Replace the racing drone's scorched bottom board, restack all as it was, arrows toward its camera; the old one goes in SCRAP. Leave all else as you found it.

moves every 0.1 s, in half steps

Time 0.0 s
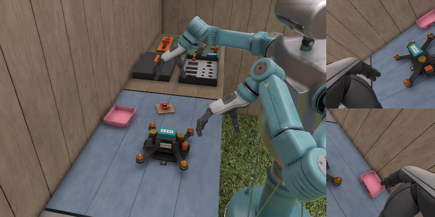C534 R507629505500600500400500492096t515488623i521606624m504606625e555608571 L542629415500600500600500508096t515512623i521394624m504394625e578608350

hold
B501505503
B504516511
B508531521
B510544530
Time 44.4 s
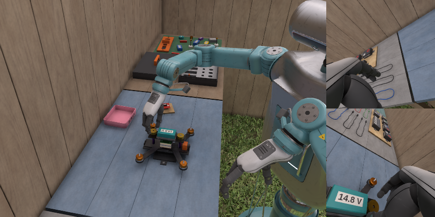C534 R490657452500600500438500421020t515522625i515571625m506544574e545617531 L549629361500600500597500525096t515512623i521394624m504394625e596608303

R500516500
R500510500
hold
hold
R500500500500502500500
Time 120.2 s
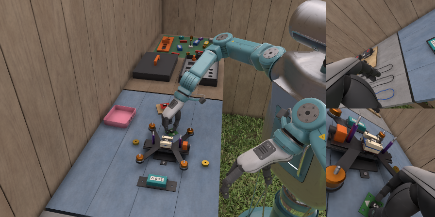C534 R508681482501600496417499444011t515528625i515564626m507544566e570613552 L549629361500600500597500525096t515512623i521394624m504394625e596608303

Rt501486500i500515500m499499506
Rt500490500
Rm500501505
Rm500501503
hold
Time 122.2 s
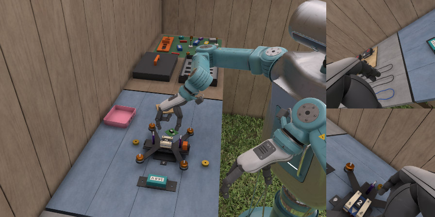C534 R504659456496598481401499514032t515514624i515579626m506544574e547619533 L549629361500600500597500525096t515512623i521394624m504394625e596608303

R498528484498512500500
R499540494
R500538500
R500528500
R500514500
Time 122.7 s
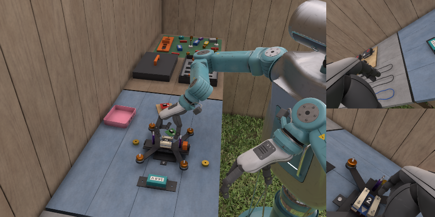C534 R504667453495598480402499519032t515514624i515579626m506544574e546624530 L549629361500600500597500525096t515512623i521394624m504394625e596608303

hold
hold
hold
Rt501506500i500495500
hold
Rt500505500i500494500
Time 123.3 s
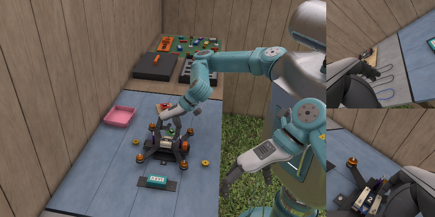C534 R504667453495598480402499519026t515518624i515575626m506544574e546624530 L549629361500600500597500525096t515512623i521394624m504394625e596608303

Rt500504500i500494500
Rt500499500i500494500
Rt500503500i500496499
Rt500507499i500494498m500500497
hold
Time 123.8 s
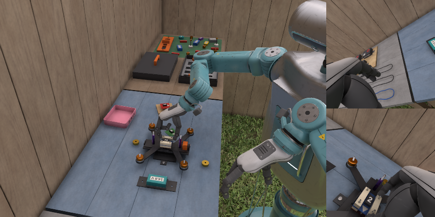C534 R504667453495598480402499519024t515519624i515572625m506544573e546624530 L549629361500600500597500525096t515512623i521394624m504394625e596608303

Rt501509499i501494499m500500497
R500496500m500500497
R500488500i501493499m500500497
R500480500t500507499m500500497e496484501
R500476500
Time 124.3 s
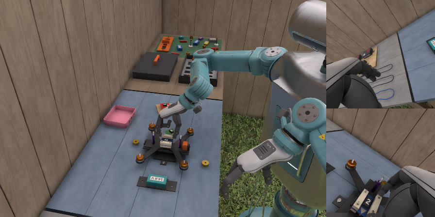C534 R504664453495598480402499519023t515520624i515573625m506544568e546623530 L549629361500600500597500525096t515512623i521394624m504394625e596608303

R500474500m500500497
R497474506
R494472515
R485474536
R475484563500502500500
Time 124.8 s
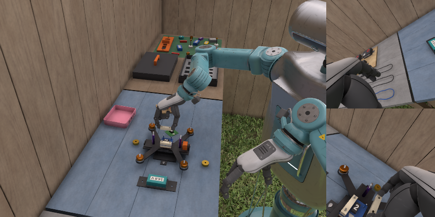C534 R501657459495598480402499519023t515520624i515573625m506544565e547619533 L549629361500600500597500525096t515512623i521394624m504394625e596608303

R466498582m500501499
R463512592
R463526592
R465538590
R468552580
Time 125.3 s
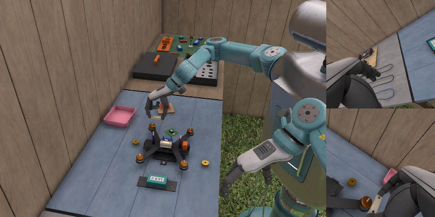C534 R492663482495598480402499520023t515520624i515573625m506545565e560615546 L549629361500600500597500525096t515512623i521394624m504394625e596608303

R472568567
R481574546
R491570523
R497556508e497510495
R500538500
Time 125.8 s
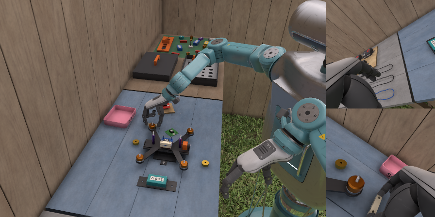C534 R488681491495598480402499520023t515520624i515573625m506545565e564617548 L549629361500600500597500525096t515512623i521394624m504394625e596608303

R500520500
hold
hold
Rt500505499i500494499
R500500500t500502500i500498500
Rt500499500i500501500
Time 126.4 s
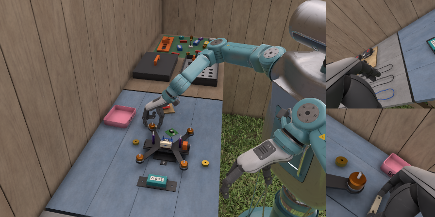C534 R488682491495598480402499520025t515519624i515574625m506545565e564618548 L549629361500600500597500525096t515512623i521394624m504394625e596608303

Rt500498500i500501500
Rt500498500i500502500
Rt500497500i500502500
Rt500495500i500504500m500500502
Rt500495500i500504500m500499505
Rt500496500m500500506
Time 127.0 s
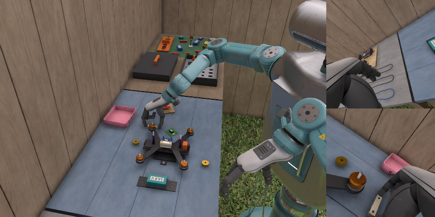C534 R488682491495598480402499520032t515514624i515578625m506544568e564618548 L549629361500600500597500525096t515512623i521394624m504394625e596608303

Rt500497500m500500506
R500498500m500500505
R500486500
R500472500t500501500
R500460498t500502500
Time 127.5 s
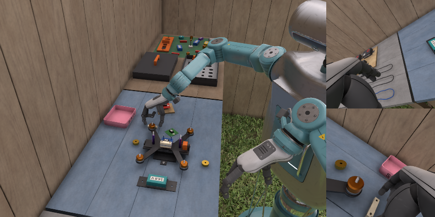C534 R488678491495598480402499520034t515513624i515579625m506544574e564617548 L549629361500600500597500525096t515512623i521394624m504394625e596608303

R501452490502500498500
R509442467507500497500
R516436442512500498500
R521438422519500497500
R523446410523500495500e421506432
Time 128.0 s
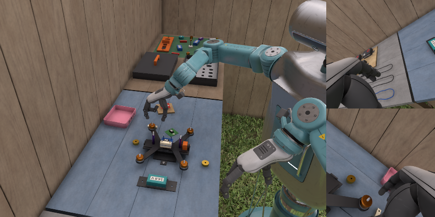C534 R492663478497600491402499520032t515514624i515579625m506544574e557616543 L549629361500600500597500525096t515512623i521394624m504394625e596608303

R526456405525500493500e413504415
R528464403525502493500e415502401
R528472401525502493500e421500388
R528478401525500493500e430486381
R525492413523500495500e445472393
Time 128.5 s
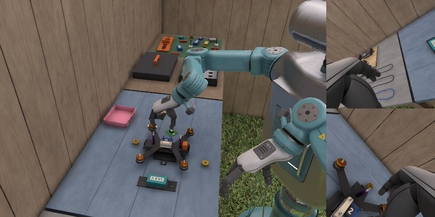C534 R500655453502599513402499520032t515514624i515579625m506544574e536616516 L549629361500600500597500525096t515512623i521394624m504394625e596608303

R518506430519500497500e462464414
R510524459510500497500e479474447
R505538482e493488479
R503546496500500500500e499506494
R500544500
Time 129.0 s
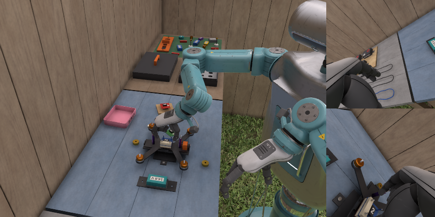C534 R502663445503598520402499520032t515514624i515579625m506544574e531611503 L549629361500600500597500525096t515512623i521394624m504394625e596608303

R500536500
R500524500
R500512500
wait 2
R500500500
Rt500503500i500497500
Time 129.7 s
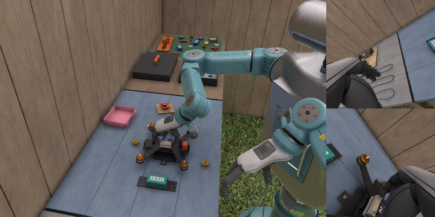C534 R502667445503598520402499520032t515514624i515579625m506544574e531614503 L549629361500600500597500525096t515512623i521394624m504394625e596608303

Rt500505500i500495500
Ri500495500
Rt500504500i500495500
Rt500504500i500495500
Rt500499500i500495500
Rt500502499i500497499
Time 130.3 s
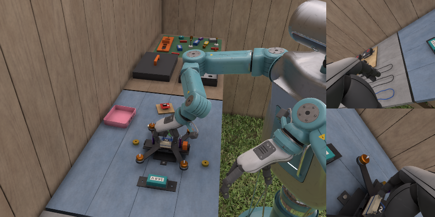C534 R502667445503598520402499520025t515518625i515573626m506544574e531614503 L549629361500600500597500525096t515512623i521394624m504394625e596608303

Rt501507499i501494499m500500497
hold
R500496500m500500497
R500492500t500507499i500493499m500500497
R500484500m500500497
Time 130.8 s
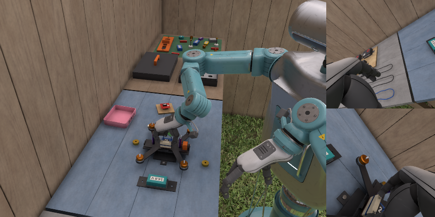C534 R502666445503598520402499520023t515519624i515572625m506544570e531614503 L549629361500600500597500525096t515512623i521394624m504394625e596608303

R500478500m500500497
R500474500e498478500
R498474500i501493499m500500497e498470500
R492474499500494500500e499466504
R480478497500488500500e501474508
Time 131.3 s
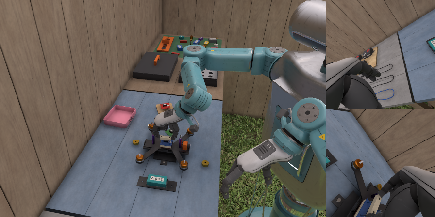C534 R501660445503598520402499519023t515520624i515572625m506544566e530608504 L549629361500600500597500525096t515512623i521394624m504394625e596608303

R464488497500478498500e502484512
R450498495500470498500
R442506496500466500500
R438512495500464502500
R438520495500462502500
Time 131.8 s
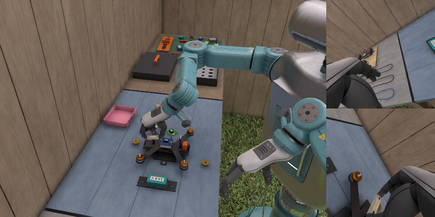C534 R488660444498598521400500492023t515520624i515572625m506544565e531606507 L549629361500600500597500525096t515512623i521394624m504394625e596608303

R438524495498462502500
R438530495498462500500
R438536495500462500500
R438544495500462500500
R442552496498462502500
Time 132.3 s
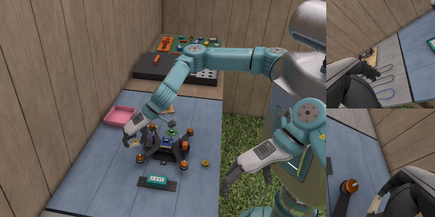C534 R471668442491598519409500459023t515520624i515572625m506544565e532611508 L549629361500600500597500525096t515512623i521394624m504394625e596608303

R454560495498470502500
R470564498500480500500
R486552498
R496532499
R500514500
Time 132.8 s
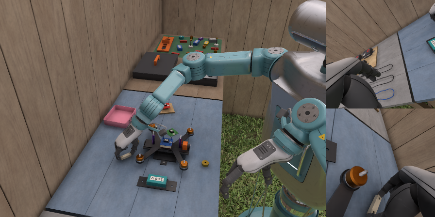C534 R464681442488598517417500445023t515520624i515572625m506544565e532617504 L549629361500600500597500525096t515512623i521394624m504394625e596608303

hold
R500502498
hold
Rt500505499i501495499m500500499
Rt500502500i500498500m500500499
Rt500499500i500501500m500500501
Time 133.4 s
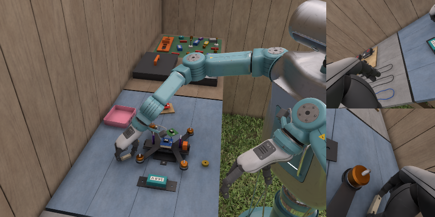C534 R464682441488598517417500445025t515519624i515573626m506544565e532618504 L549629361500600500597500525096t515512623i521394624m504394625e596608303

Rt500499500i500501500m500500501
Rt500498500i500502500
Rt500497500i500502500
Rt500495500i500506500m500500501
Rm500499505
Rt500498500m500500506
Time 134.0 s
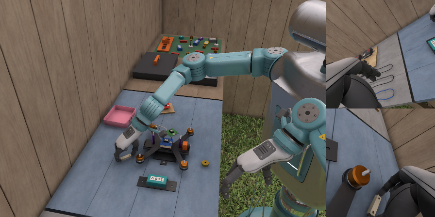C534 R464682441488598517417500445032t515514624i515578626m506544567e532618504 L549629361500600500597500525096t515512623i521394624m504394625e596608303

Ri500501500m500500506
R500496500t500501500m500500504
R500486500
R500472500m500500502
R504456503498498500500
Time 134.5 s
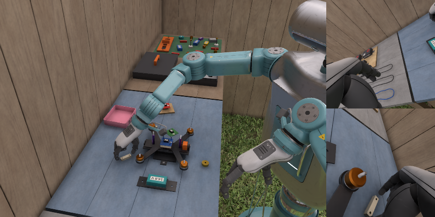C534 R464679441488598517417500445032t515514624i515580626m506543574e532616505 L549629361500600500597500525096t515512623i521394624m504394625e596608303

R508442503498494500500e501466520
R521426505496486497500
R539418508495478495500
R553426512493472493500
R561442513493466493500
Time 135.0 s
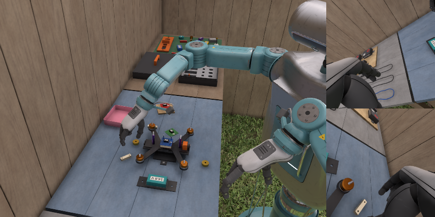C534 R472661443489599511426499433032t515514624i515580626m506544574e534608515 L549629361500600500597500525096t515512623i521394624m504394625e596608303

R563460513493464491500
R563472513491464491500
R563482513492462489500
R563492513493462489500e523498536
R561500513495464489500e520500529
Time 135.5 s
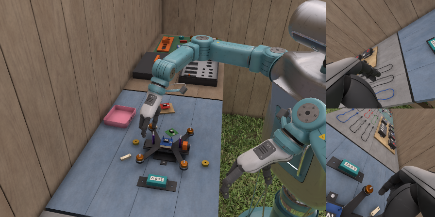C534 R488654446494600502452499412032t515514624i515580626m506544574e541606527 L549629361500600500597500525096t515512623i521394624m504394625e596608303

R561508513495464489500e519506525
R557522510495466489500
R549532509497472490500
R533532507499482492500
R516526502499490496500
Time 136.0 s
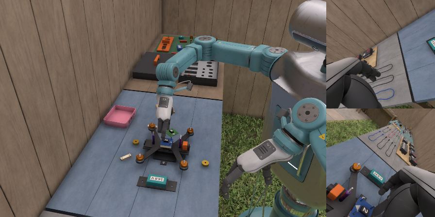C534 R502659449503600498477499403032t515514624i515580626m506544574e545609532 L549629361500600500597500525096t515512623i521394624m504394625e596608303

R504516501
R500510500
hold
hold
hold
R500504500t500506500i500494500
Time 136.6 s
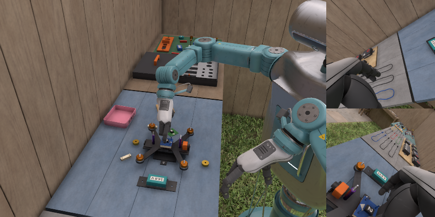C534 R503662449503600498478499402032t515514624i515580626m506544574e545610532 L549629361500600500597500525096t515512623i521394624m504394625e596608303

R500508500t500511500i500489500
R500510500502500500500t500512500i500487500
R500510500t500501500i500497500
R500510500t501509498i502489497m500500498
R500512500t500502500i500497500m499500500
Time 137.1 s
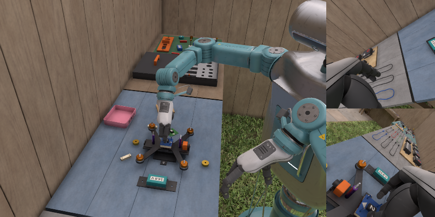C534 R503664449503600499478499402016t515524624i515568625m506544574e545611532 L549629361500600500597500525096t515512623i521394624m504394625e596608303

R500512500t500503500m500500501
R500510500i500501500m500500501
R500510500t501512497i502488496m500500498
R500510500t500501500i500497500m500500499
Rt501508498i501492498m500500498
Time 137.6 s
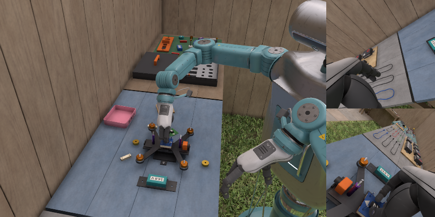C534 R503667449503600499478499402002t516533623i517558623m506543573e545612532 L549629361500600500597500525096t515512623i521394624m504394625e596608303

Rt499495502i498507502m500500501
Ri499506501
hold
Rt500502500i500499500m500500501
Rt500507500
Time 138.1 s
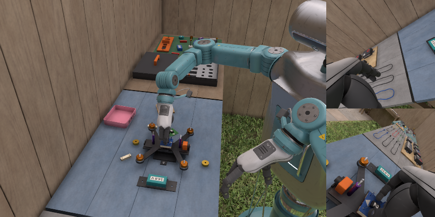C534 R503667449503600499478499402010t515529625i515564625m506543574e545612532 L549629361500600500597500525096t515512623i521394624m504394625e596608303

Ri500496501
Rt500505500i500497501
Rt500500499i500496500
Ri501493500
Ri501494500
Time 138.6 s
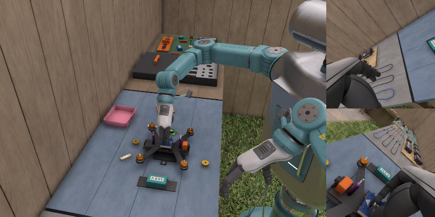C534 R503667449503600499478499402002t515533624i516558626m506543574e545612532 L549629361500600500597500525096t515512623i521394624m504394625e596608303

Rt500501500i500498500
Rt501506499i501497498m500500499
Rt501509498i501495497m500500497
hold
Rt501508498i501493498m500500497
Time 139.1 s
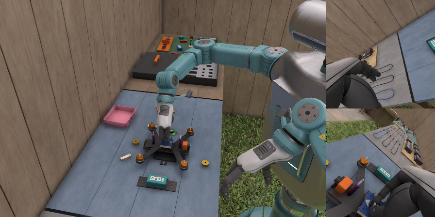C534 R503667449503600499478499402001t515534624i516557625m506544572e545612532 L549629361500600500597500525096t515512623i521394624m504394625e596608303

Rm500500497
Rm500500497
Rm500500497
hold
R500496500m500500497
R500492500
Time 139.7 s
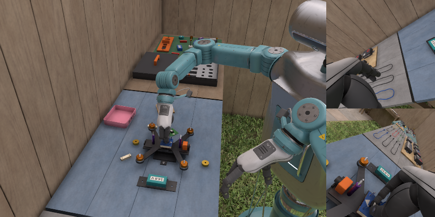C534 R503667449503600499478499402001t515535624i516557626m506544567e545612532 L549629361500600500597500525096t515512623i521394624m504394625e596608303

R500484500
R500476500m500501498
R500472500
R500470500
R498466500500502500500
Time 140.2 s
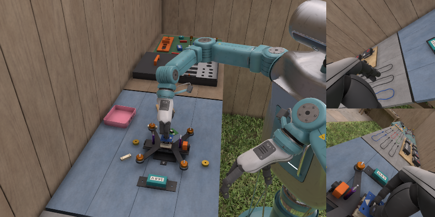C534 R503661449503600499479499402001t515535624i516557626m506545565e545610532 L549629361500600500597500525096t515512623i521394624m504394625e596608303

R490462501500504500500
R473462504500512500500e495480495
R454468508500522500500e491480491
R438480509500530500500e488486486
R428492510500534500500
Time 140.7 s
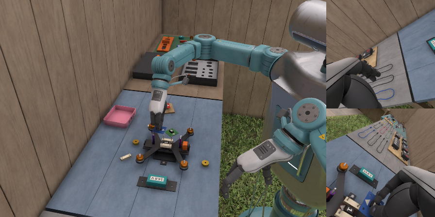C534 R494652450503600498464499407001t515535624i516557626m506545565e543606530 L549629361500600500597500525096t515512623i521394624m504394625e596608303

R424504511500536500500
R424512511500536500500
R426522512500536500500
R426530512500536502500
R424540511500536502500
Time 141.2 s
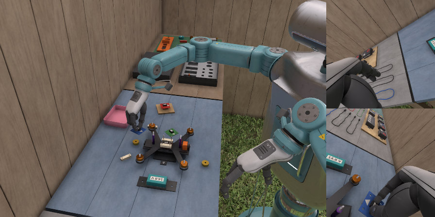C534 R474656453503600497436500423001t515535624i516557626m506545565e538607523 L549629361500600500597500525096t515512623i521394624m504394625e596608303

R426554512500536502500e479512461
R432570510500534502500
R442580510502528502500
R461580507502518500500
R479570503500510502500
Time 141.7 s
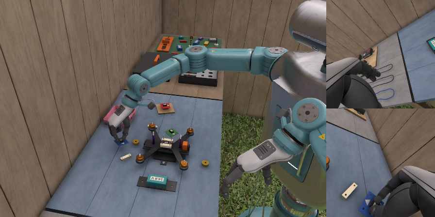C534 R457674455502600497418500443001t515535624i516557626m506545565e534614512 L549629361500600500597500525096t515512623i521394624m504394625e596608303

R492550501500504502500
R498532500
R500514498
hold
hold
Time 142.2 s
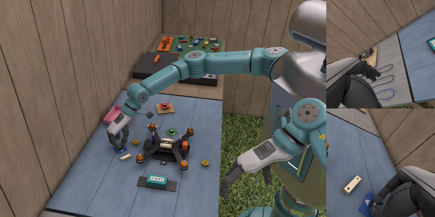C534 R456681455501600496417499444001t515535624i516557626m506545565e534618510 L549629361500600500597500525096t515512623i521394624m504394625e596608303

hold
Rt501505499i500495499
Rt500502500i500498500
Rt500499500i500501500
Rt500499500
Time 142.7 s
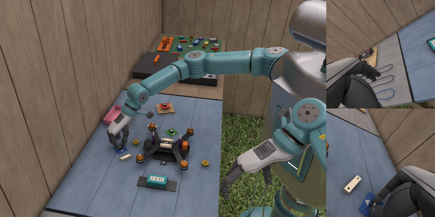C534 R457681455501600497417499444002t515534625i516558626m506545564e534618510 L549629361500600500597500525096t515512623i521394624m504394625e596608303

Rt500498499i500502499
Rt500498500i500502500
Rt500494500i499507500m500500502
Rt500489500i499512500m500499505
Rt500485500i499516500m500500504
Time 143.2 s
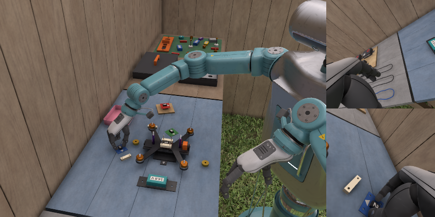C534 R457681455501600497417499444011t515528624i516564626m506544566e534618510 L549629361500600500597500525096t515512623i521394624m504394625e596608303

Rt500486500i499515500m500499506
Rt500491500m500499505
Rt500496500
Rm500500502
hold
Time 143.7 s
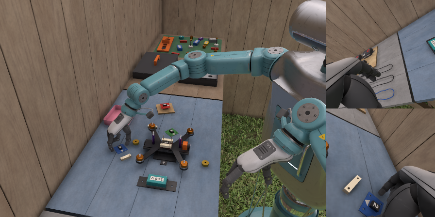C534 R457681455501600497417499444031t515514624i515579626m506543573e534618510 L549629361500600500597500525096t515512623i521394624m504394625e596608303

R500496500
R502482500500502500500m500500501
R506464501500504500500
R520442501498510500500
R536428499496518497500e514454544
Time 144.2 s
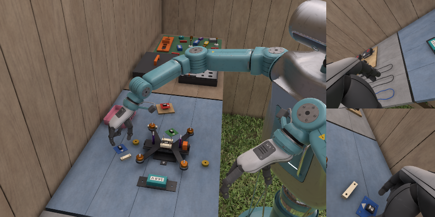C534 R459672455501600496414499449032t515514624i515579626m506543574e535614514 L549629361500600500597500525096t515512623i521394624m504394625e596608303

R555426498494526497500
R567432497494532497500
R573442498492536497500
R573450496492536497500
R573460496492536497500
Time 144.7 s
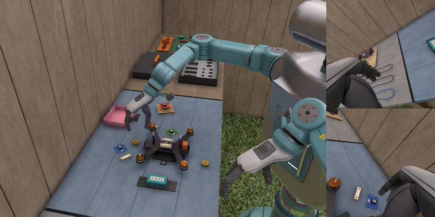C534 R477656455500599489403498477032t515514624i515579626m506543574e540605527 L549629361500600500597500525096t515512623i521394624m504394625e596608303

R575466497492536497500
R575476497490536497500
R575484497490534497500e510490514
R573498496492534499500
R567510495494532499500
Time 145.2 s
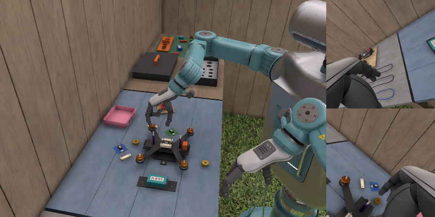C534 R497652454496598482400498509032t515514624i515579626m506543574e544603532 L549629361500600500597500525096t515512623i521394624m504394625e596608303

R553530495494526499500
R537546497496518499500
R520554499
R506552499
R500546500
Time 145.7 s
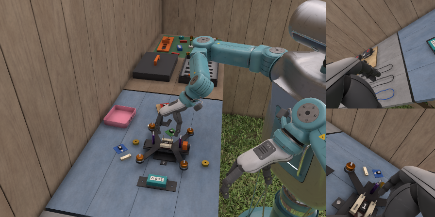C534 R504664453495598480402499520032t515514624i515579626m506543574e543609530 L549629361500600500597500525096t515512623i521394624m504394625e596608303

R500542500e499512496
R500534500
R500526500
hold
R500504500
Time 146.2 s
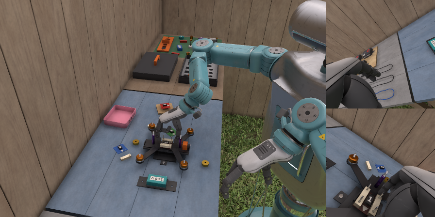C534 R504670453495598480402499520032t515514624i515579626m506543574e543612530 L549629361500600500597500525096t515512623i521394624m504394625e596608303

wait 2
Rt500505500i500494500
hold
Rt500505500i500494500
Rt500504500i500493500
Rt500501500i500496500
